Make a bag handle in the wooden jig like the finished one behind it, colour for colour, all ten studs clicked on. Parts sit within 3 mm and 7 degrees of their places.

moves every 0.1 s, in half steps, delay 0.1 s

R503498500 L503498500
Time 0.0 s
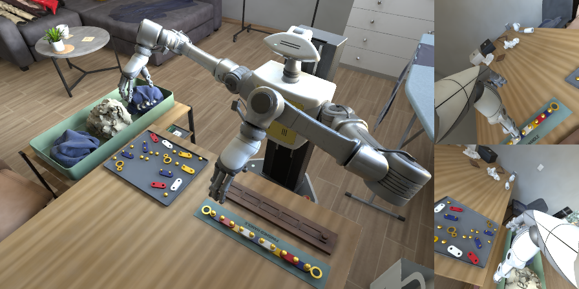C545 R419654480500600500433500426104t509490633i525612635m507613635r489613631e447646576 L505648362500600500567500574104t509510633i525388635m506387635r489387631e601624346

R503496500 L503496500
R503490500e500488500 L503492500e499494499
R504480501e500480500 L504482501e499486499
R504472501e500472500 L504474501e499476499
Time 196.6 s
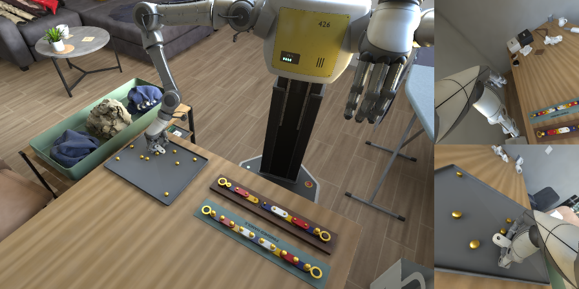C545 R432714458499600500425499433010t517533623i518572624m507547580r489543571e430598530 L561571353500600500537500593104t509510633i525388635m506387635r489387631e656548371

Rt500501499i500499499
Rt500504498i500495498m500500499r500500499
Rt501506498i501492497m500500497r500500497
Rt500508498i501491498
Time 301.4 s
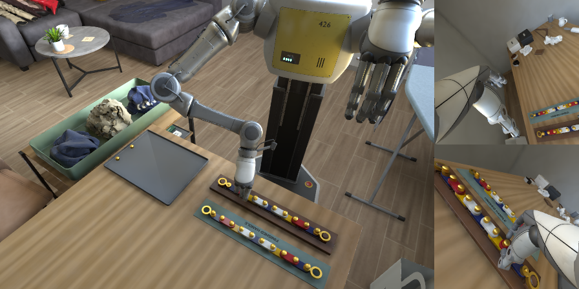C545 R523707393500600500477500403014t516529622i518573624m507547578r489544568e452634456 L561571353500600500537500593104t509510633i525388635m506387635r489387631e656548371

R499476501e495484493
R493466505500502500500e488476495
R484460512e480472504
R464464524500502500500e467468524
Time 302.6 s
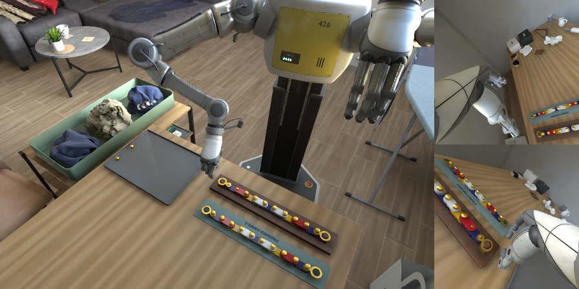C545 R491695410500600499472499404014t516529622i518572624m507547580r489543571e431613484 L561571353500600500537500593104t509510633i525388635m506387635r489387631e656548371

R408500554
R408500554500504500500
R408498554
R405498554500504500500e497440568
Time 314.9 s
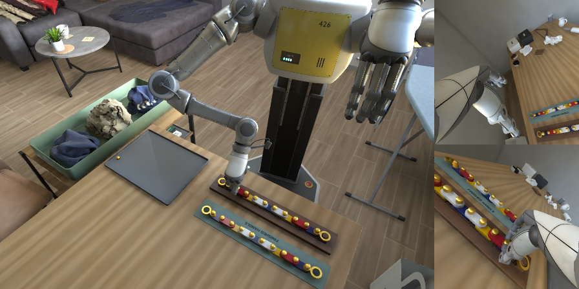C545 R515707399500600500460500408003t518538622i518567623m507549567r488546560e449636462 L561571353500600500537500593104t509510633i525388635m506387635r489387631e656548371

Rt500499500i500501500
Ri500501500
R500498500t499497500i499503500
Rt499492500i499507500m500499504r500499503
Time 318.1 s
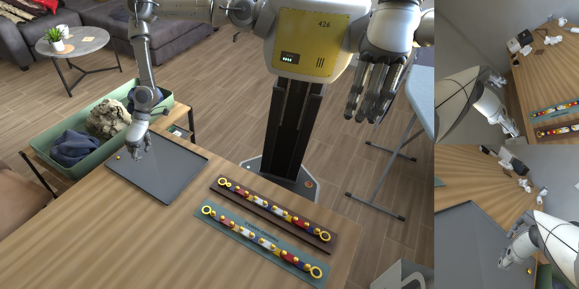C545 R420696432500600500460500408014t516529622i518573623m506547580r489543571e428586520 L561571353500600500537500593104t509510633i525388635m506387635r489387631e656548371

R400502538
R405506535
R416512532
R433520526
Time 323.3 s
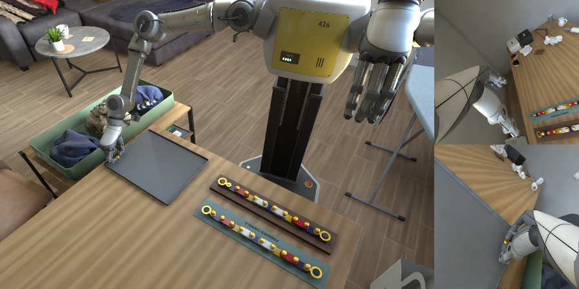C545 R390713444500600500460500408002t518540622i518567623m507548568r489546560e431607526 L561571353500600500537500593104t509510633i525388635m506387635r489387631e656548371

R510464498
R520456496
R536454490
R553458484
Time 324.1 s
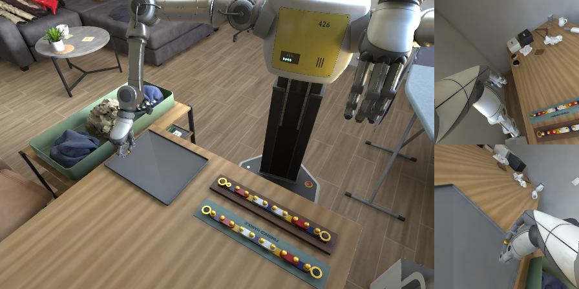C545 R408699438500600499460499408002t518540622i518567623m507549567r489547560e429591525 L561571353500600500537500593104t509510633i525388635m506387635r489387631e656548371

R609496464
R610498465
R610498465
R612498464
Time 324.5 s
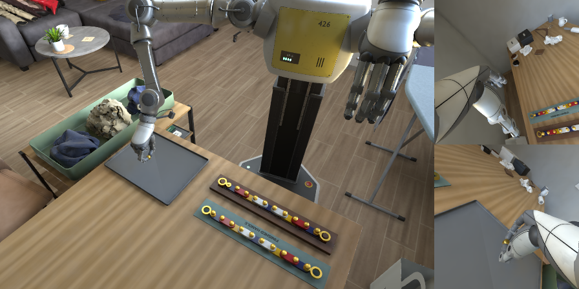C545 R431699430500600499460499408002t518540622i518567623m507549567r489547560e428590519 L561571353500600500537500593104t509510633i525388635m506387635r489387631e656548371

R612498464e496538451
R609498464e499544445
R609498464t500506498e502550442
R610498465t500506498e506556437
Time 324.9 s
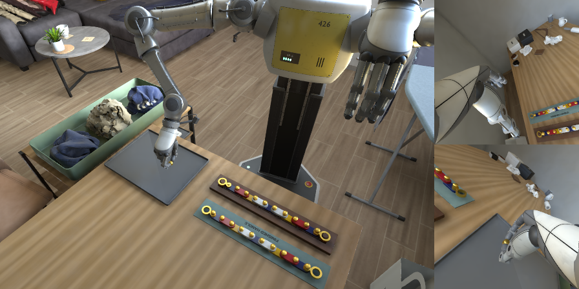C545 R454699422500600499460499408002t518540622i518567623m507549567r489547560e427598511 L561571353500600500537500593104t509510633i525388635m506387635r489387631e656548371

R612498464t500506498e511562429
R610498463t500506498e515566427
R609498464t500506498e523568421
R607498466t500506498e530566417
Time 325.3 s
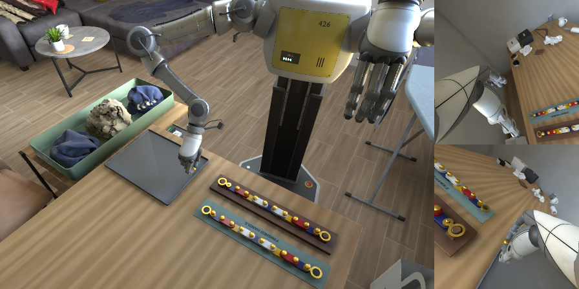C545 R477699414500600499460499408002t518540622i518567623m507549567r489547560e429610497 L561571353500600500537500593104t509510633i525388635m506387635r489387631e656548371

R603500467t500506498e535564418
R593502469t500506498e539560425
R580504475t500506498e538550435
R564504480t500506498
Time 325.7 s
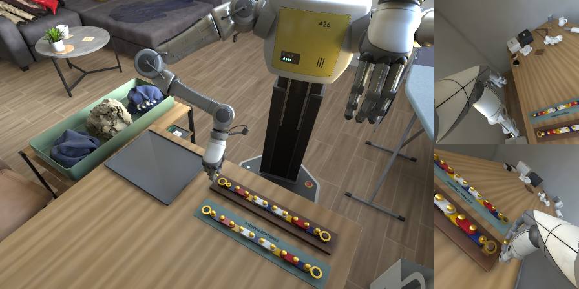C545 R499700406500600500460500408002t518540622i518567623m507549567r489547560e438627477 L561571353500600500537500593104t509510633i525388635m506387635r489387631e656548371

R548506487t500506498
R532508492t500506498
R517506496t500506498
Rt500506498
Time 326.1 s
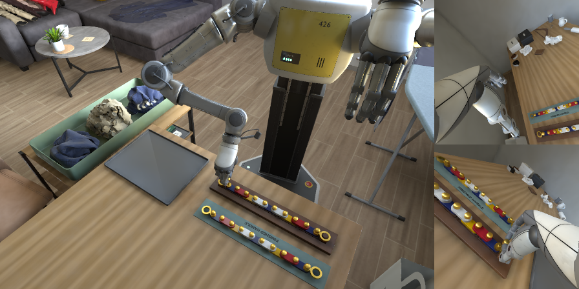C545 R507701404500600500460500408002t518540622i518567623m507549567r489547560e442631472 L561571353500600500537500593104t509510633i525388635m506387635r489387631e656548371

Rt500506498
Rt500506498
Rt500506498
Rt500506498
Rt500506498
R499500501t500506498
Rt500506498
Rt500506498
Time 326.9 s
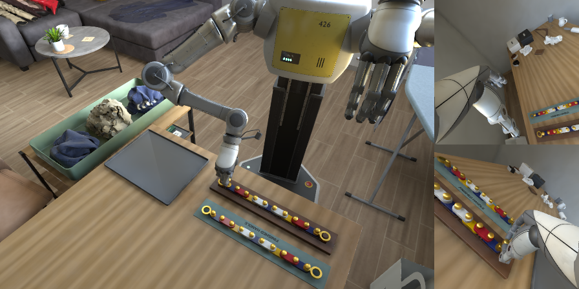C545 R507701404500600500460500408002t518540622i518567623m507549567r489547560e442632472 L561571353500600500537500593104t509510633i525388635m506387635r489387631e656548371

Rt499506498
Rt499506498
R503502503t499506498
R504508504t499506498
R506514503t499506498
R503516500t499506498
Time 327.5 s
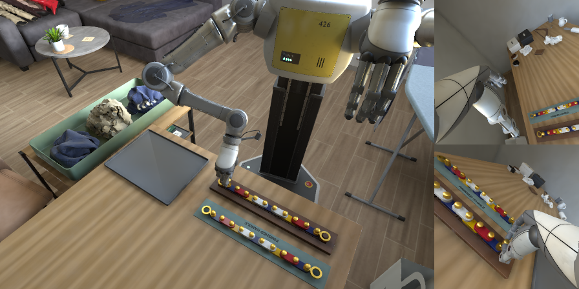C545 R507702404500600500460500408002t518540622i518567623m507549567r489547560e443633472 L561571353500600500537500593104t509510633i525388635m506387635r489387631e656548371

R501514501t499506498
R500510503t499506498
R501508501t499506498
R501508501t499506498
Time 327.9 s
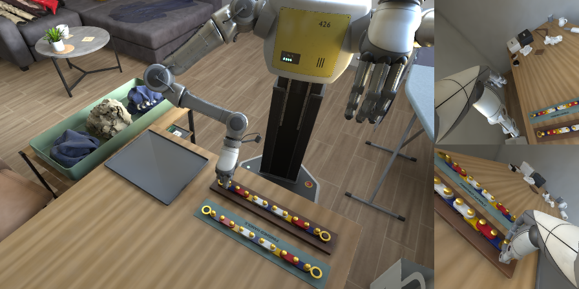C545 R507706404500600500460500408002t518540622i518567623m507549567r489547560e443635473 L561571353500600500537500593104t509510633i525388635m506387635r489387631e656548371

Rt499506498e501496493
Rt499506498
Rt499506498
Rt499506498
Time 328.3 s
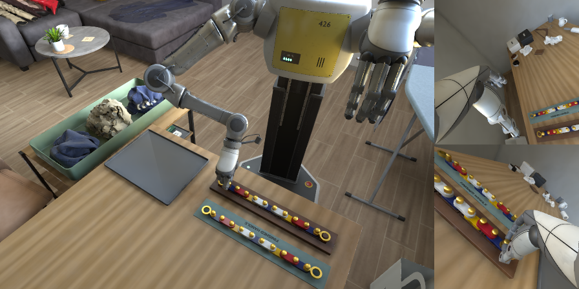C545 R507707404500600499460499408002t518540622i518567623m507549567r489547560e444634472 L561571353500600500537500593104t509510633i525388635m506387635r489387631e656548371

Rt499506498
Rt500503499i501497499
Rt500501500i500499500
Rt500499500i500501500
Rt500499500
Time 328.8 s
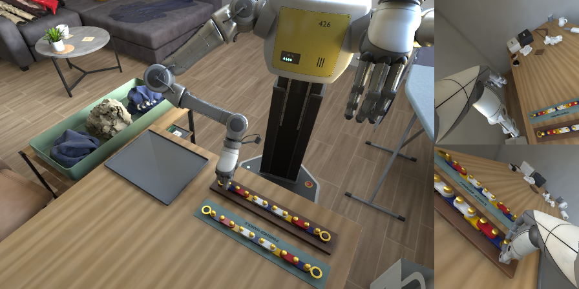C545 R507707404500600500460500408003t518539622i518568623m507549567r489547560e444634472 L561571353500600500537500593104t509510633i525388635m506387635r489387631e656548371

Rt500499500i500501500
Rt500499500i500501500
Rt499495500i499505500m500500501
Rt499491500i499506500m500499506r500498505
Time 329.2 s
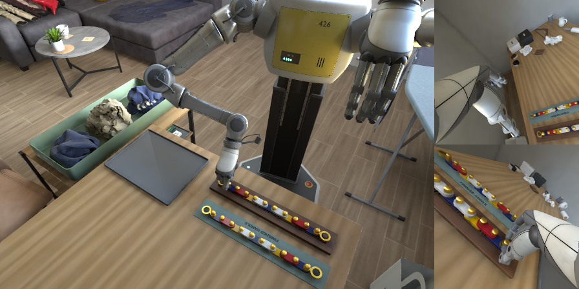C545 R507707404500600500460500408005t518538622i518569623m507549567r489547560e444634472 L561571353500600500537500593104t509510633i525388635m506387635r489387631e656548371

Ri500504500r500497507
Ri500501500m500500506r500498508
Ri500498500m500500506r500499506
Rm500500506
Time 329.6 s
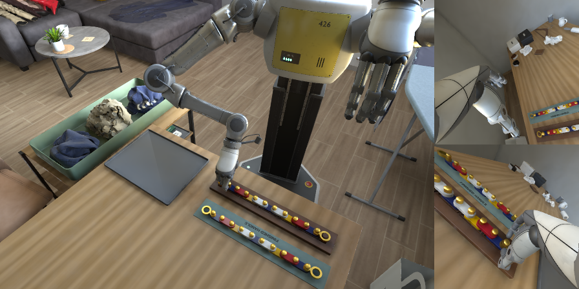C545 R507707404500600500460500408016t516529622i518574623m507548574r489544568e444634472 L561571353500600500537500593104t509510633i525388635m506387635r489387631e656548371

R501492501m500499505r500500502
R501486501r500500501
R500478503500496500500r500500501
R500470503500488500500
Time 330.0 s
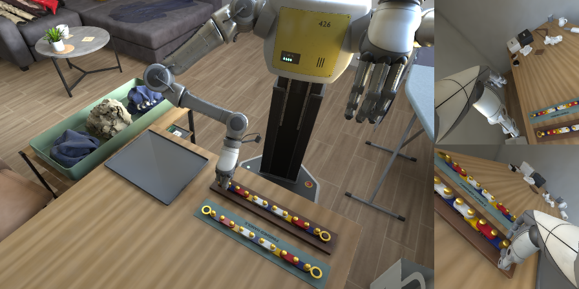C545 R507705404500600500460500408015t516529622i518573623m507547580r489544571e443634472 L561571353500600500537500593104t509510633i525388635m506387635r489387631e656548371

R500462500500478500500
R500460500500468500500
R501458501500464500500
R500458503500462500500e472438504
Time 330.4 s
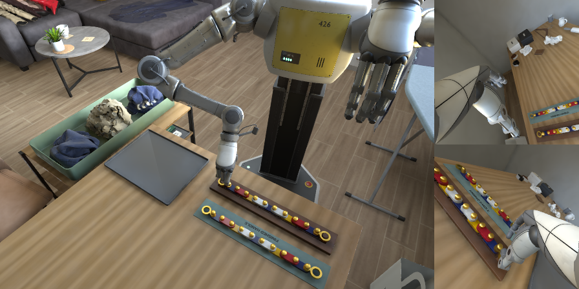C545 R507698404500600500478499402015t516529622i518573623m507547580r489544571e439627473 L561571353500600500537500593104t509510633i525388635m506387635r489387631e656548371

R499462501500466500500e475440504
R496468502500472500500e480450507
R496480502501482499500e487466505
hold
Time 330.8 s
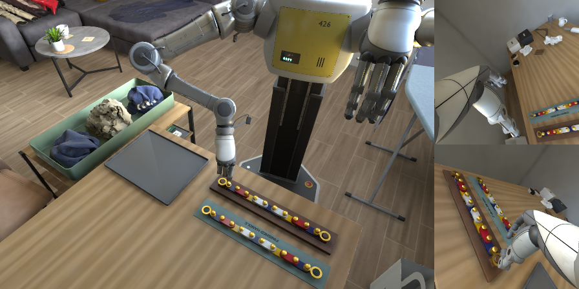C545 R506690404499600499501499400015t516529622i518573623m507547580r489544571e434615474 L561571353500600500537500593104t509510633i525388635m506387635r489387631e656548371

hold
R501498501
hold
Rt500503501i500503501m500500502
Rt503520503i498522506m499500515r500499507
Rt508548498i503555500m497531549r498509536
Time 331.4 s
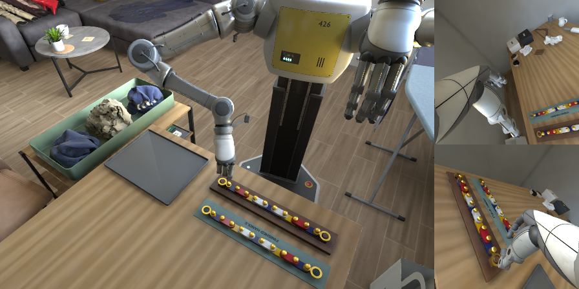C545 R506690404500600500502500400014t516530623i517574624m507547581r489544571e433613475 L561571353500600500537500593104t509510633i525388635m506387635r489387631e656548371

Rt512563485i508570486m497588548r495553558
Rt510553480i509557477m499610517r492601535
Rt507531481i509524485m501585486r493603497
Rt503514488i505509492m501537480r497565475
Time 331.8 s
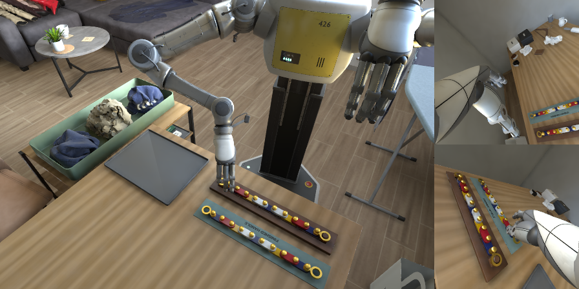C545 R506690404500600500502500400035t528594612i524648612m504641629r482615630e433613475 L561571353500600500537500593104t509510633i525388635m506387635r489387631e656548371

Rt501505495i502499501m500508494
Rt499495500i494477518m499477514r501496504
Rt497477498i490441530m499425516r503450524
Rt494457489i491414523m501395481r506403505
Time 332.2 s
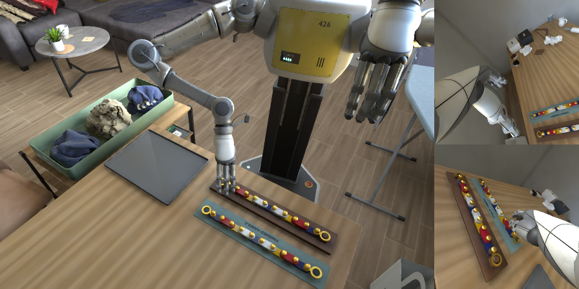C545 R506690404500600500502500400016t529597604i522628627m504631632r482642618e433613475 L561571353500600500537500593104t509510633i525388635m506387635r489387631e656548371

Rt494453483i498423507m503416451r507402463
Rt496467484i501457498m502461450r506440442
Rr503482457
Ri500497499m500499492
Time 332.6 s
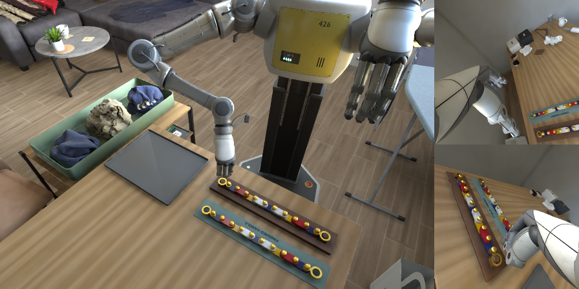C545 R506690404500600500502500400000t523551589i519556636m506548585r489544579e433613475 L561571353500600500537500593104t509510633i525388635m506387635r489387631e656548371

Rt500497499i500498500
R499500501497496500500
R497502503494488500500i500496499
R496504502490480499500
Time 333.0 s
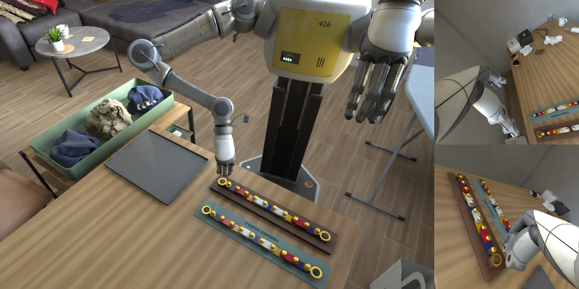C545 R506690404500600499504499400000t522548587i519555635m506547580r490543571e433613475 L561571353500600500537500593104t509510633i525388635m506387635r489387631e656548371

R497506503489474498500
R497508503487470496500
R499510504486468495500
R499510504486468495500
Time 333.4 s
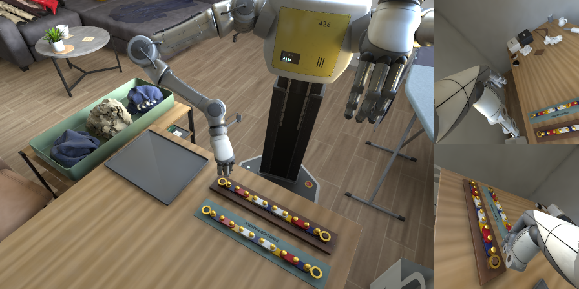C545 R505692404503600491524490403000t522547587i519552635m506547580r490543571e432613481 L561571353500600500537500593104t509510633i525388635m506387635r489387631e656548371

R499510504487470493500
R497510503487470491500
R497510503487468491500
R497510503487468491500
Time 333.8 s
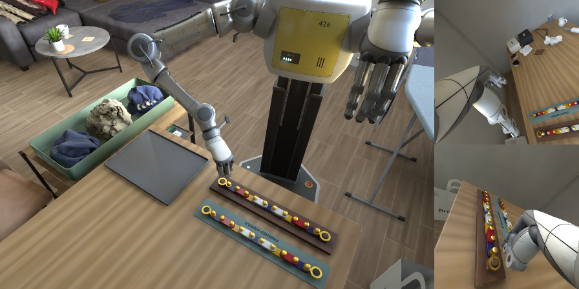C545 R505694404511598482544479413000t522547587i519552635m506547580r490543571e431614488 L561571353500600500537500593104t509510633i525388635m506387635r489387631e656548371

R499510501487470491500
R499510501490470491500
R500510503491468489500
R499510501491468489500
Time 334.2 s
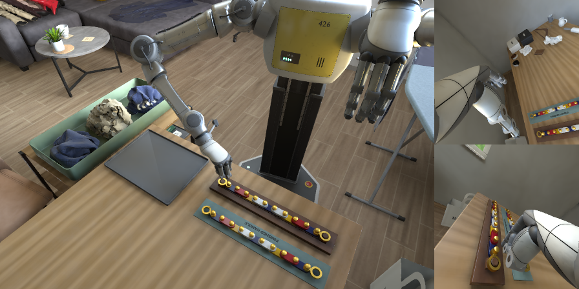C545 R505696404522595478561469427000t522547587i519552635m506547580r490543571e431618494 L561571353500600500537500593104t509510633i525388635m506387635r489387631e656548371

R499510501490470488500
R500508500492472488500
R500510503495478490500e511524488
R500506500497486494500e508518491
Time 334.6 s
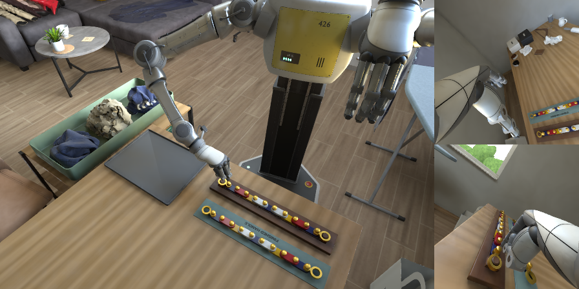C545 R505699404534591478572459444000t522547587i519552635m506547580r490543571e433623495 L561571353500600500537500593104t509510633i525388635m506387635r489387631e656548371

hold
hold
R501498501500500500500
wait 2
R501504501
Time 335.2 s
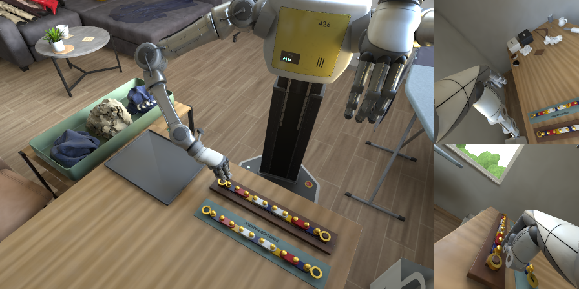C545 R505699404537590479574457448000t522547587i519552635m506547580r490543571e434625494 L561571353500600500537500593104t509510633i525388635m506387635r489387631e656548371

R500508503
R500508503
R501508501
R500514503
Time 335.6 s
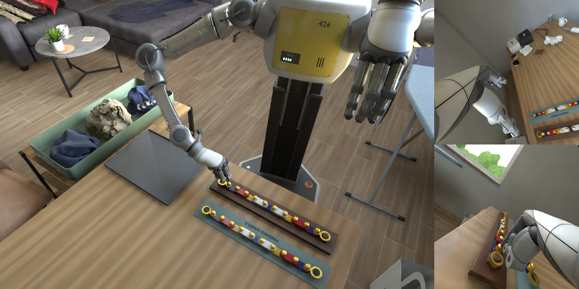C545 R505701404537590479574457448000t522547587i519552635m506547580r490543571e434626494 L561571353500600500537500593104t509510633i525388635m506387635r489387631e656548371

R499518504
R496520504
R497528503
R497534503
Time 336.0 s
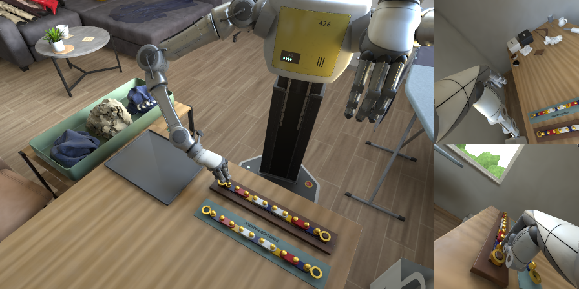C545 R504702405538590478574457448000t522547587i518554635m506547580r490543571e435628495 L561571353500600500537500593104t509510633i525388635m506387635r489387631e656548371

R497538503i501496499
Ri501494498
R499534501
R504524498
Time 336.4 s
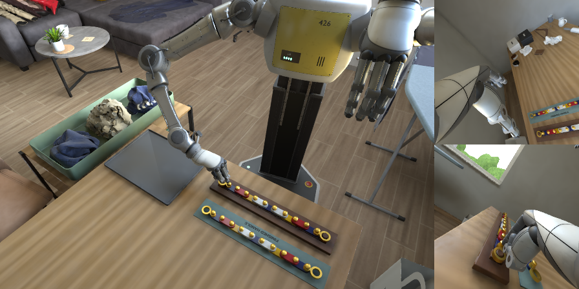C545 R504703405539589478573455449000t522547587i518558636m506547580r490543571e436629496 L561571353500600500537500593104t509510633i525388635m506387635r489387631e656548371

R507514495i501492498
R510506495i501491497
R508502497i501492497
R506502500i501492497
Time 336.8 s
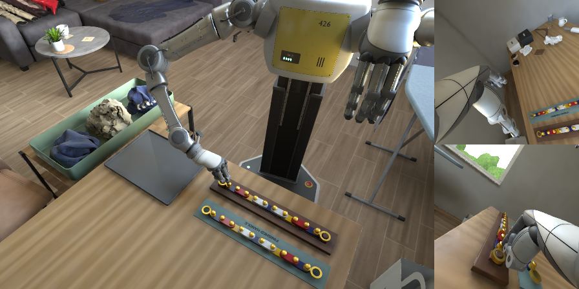C545 R504702405539590478573456448000t522547587i518555636m506547580r490543571e435628495 L561571353500600500537500593104t509510633i525388635m506387635r489387631e656548371

Ri501494498
hold
Ri501494498
R501504501i501492497
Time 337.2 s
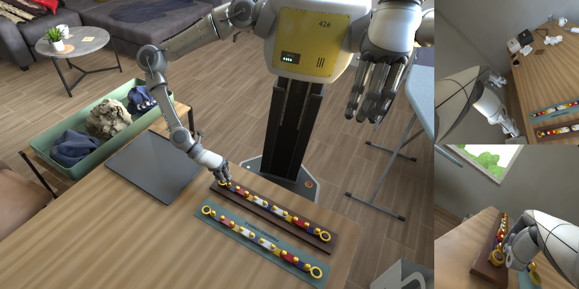C545 R505702404538590479574457448000t522547587i519552634m506547580r490543571e435627494 L561571353500600500537500593104t509510633i525388635m506387635r489387631e656548371

R503498500
R506488500
R515484492
R529486483i500502501
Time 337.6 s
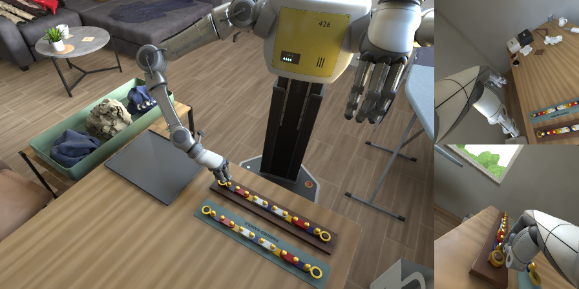C545 R505701404537590479574457448000t522547587i520546632m506547580r490543571e435627494 L561571353500600500537500593104t509510633i525388635m506387635r489387631e656548371

R537494477i499504502
R537500477i499504502
R526506486i499503501
R511508494
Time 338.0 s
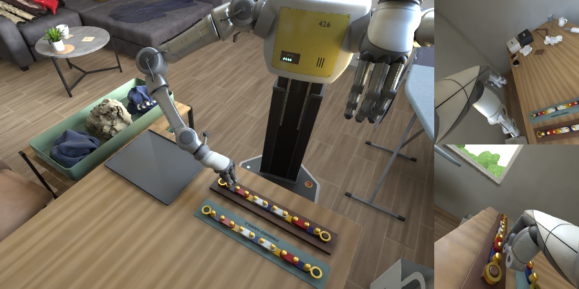C545 R512700400537590479574457448000t522547587i519549634m506547580r490543571e436628488 L561571353500600500537500593104t509510633i525388635m506387635r489387631e656548371

R501512501i500502501
R499516504
R497520506
R497526506
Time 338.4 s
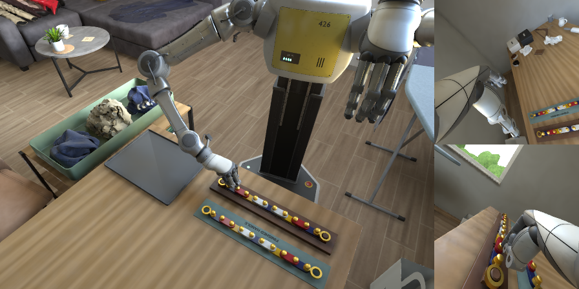C545 R513702399537590479574457448000t522547587i519552635m506547580r490543571e437630488 L561571353500600500537500593104t509510633i525388635m506387635r489387631e656548371

R496532504
R497536503i500497499
R497536503
hold
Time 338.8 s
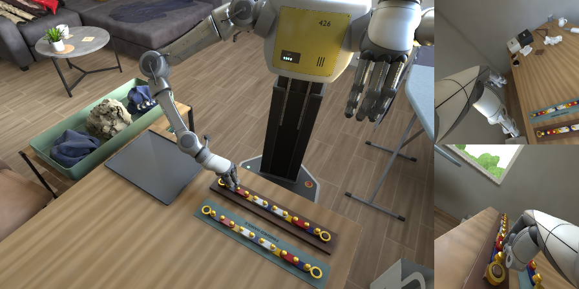C545 R512703399539590478573456449000t522547587i518556636m506547580r490543571e438631489 L561571353500600500537500593104t509510633i525388635m506387635r489387631e656548371

R501526501i501494498
R504516498i501492498
R508506497i501492498
R508502497i501492498
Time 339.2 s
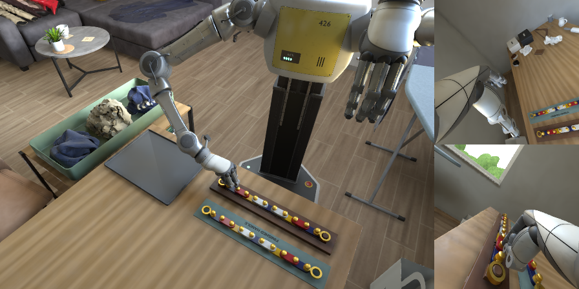C545 R512703399539590478573456448000t522547587i518556636m506547580r490543571e437631489 L561571353500600500537500593104t509510633i525388635m506387635r489387631e656548371

R506502500i501492497
R503502503
hold
Ri501493497
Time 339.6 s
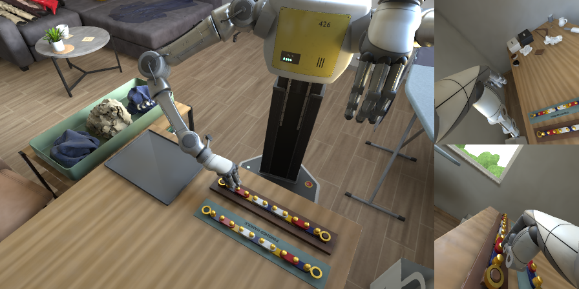C545 R513702398538590479574457448000t522547587i519551634m506547580r490543571e437630487 L561571353500600500537500593104t509510633i525388635m506387635r489387631e656548371

Ri501494498
R500498503
R501490501i501495498
R514484494i500497499
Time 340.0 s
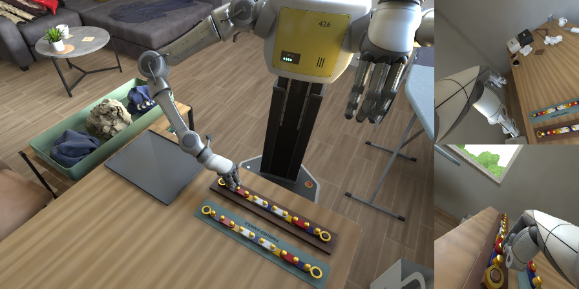C545 R513702399537590479574457448000t522547587i519549634m506547580r490543571e437630487 L561571353500600500537500593104t509510633i525388635m506387635r489387631e656548371

R529484483i500501500
R536494479
R536502479i500502501
R526506486
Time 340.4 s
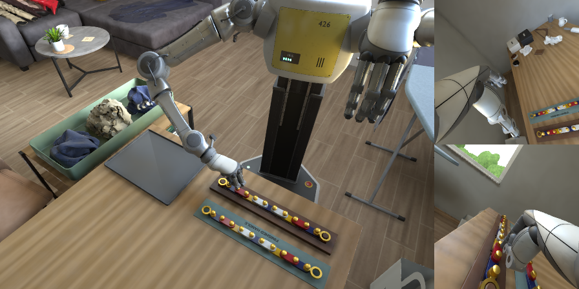C545 R518700395537590479574457448000t522547587i519547633m506547580r490543571e438629483 L561571353500600500537500593104t509510633i525388635m506387635r489387631e656548371

R510508495
R501512501i499502501
R499516504i499503501
R496520504
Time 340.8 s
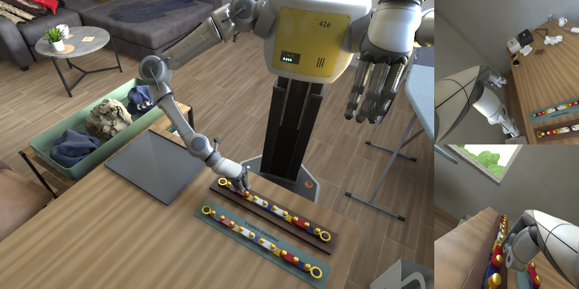C545 R521702393537590479574457448000t522547587i519549634m506547580r490543571e440632480 L561571353500600500537500593104t509510633i525388635m506387635r489387631e656548371

R495528506
R496534504i500501500
R497538500
R497538500
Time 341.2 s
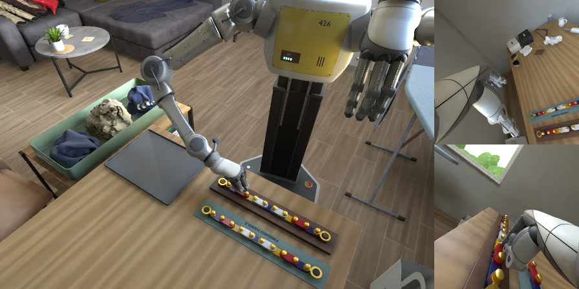C545 R520703394538590478574456448000t522547587i518554635m506547580r490543571e440633482 L561571353500600500537500593104t509510633i525388635m506387635r489387631e656548371

Ri501495499
R501530499i501493498
R507518495i501493498
R508508494i500495498
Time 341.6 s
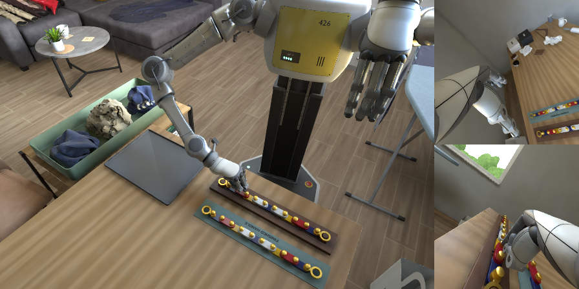C545 R520703395539589478573455449000t522547587i518556636m506547580r490543571e440633482 L561571353500600500537500593104t509510633i525388635m506387635r489387631e656548371

R507502495i500496499
R506502497
R503502500500500503500
hold
